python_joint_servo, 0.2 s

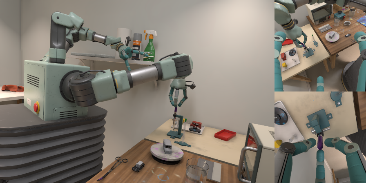R joints 113 34 -105 69 -110 116 31, 589 -264 181, 0 0 -100, -81 59 0, 22, tips 0 -19 147, 16 10 147, -16 10 147. L joints 145 25 -132 95 -147 -56 47, 452 -41 393, -5 -87 -49, -95 -11 29, 142, tips 0 82 147, 71 -41 147, -71 -41 147. Torso joints 246. Base. Camera -286 -778 370, 72 68 -14, 69 -71 9
right.servo_j([1.968, 0.588, -1.835, 1.211, -1.923, 2.019, 0.547])
right.gripper.move(0.022)
right.move_thumb(0.000, -0.019, 0.147)
right.move_index(0.016, 0.010, 0.147)
right.move_middle(-0.016, 0.010, 0.147)
left.servo_j([2.539, 0.433, -2.307, 1.654, -2.565, -0.969, 0.814])
left.gripper.move(0.142)
left.move_thumb(0.000, 0.082, 0.147)
left.move_index(0.071, -0.041, 0.147)
left.move_middle(-0.071, -0.041, 0.147)
torso.move(0.246)
base.move(0.000, 0.000, 0.000)

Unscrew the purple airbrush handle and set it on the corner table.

right.servo_j([1.938, 0.597, -1.773, 1.218, -1.989, 2.064, 1.147])
right.move_index(0.017, 0.010, 0.147)
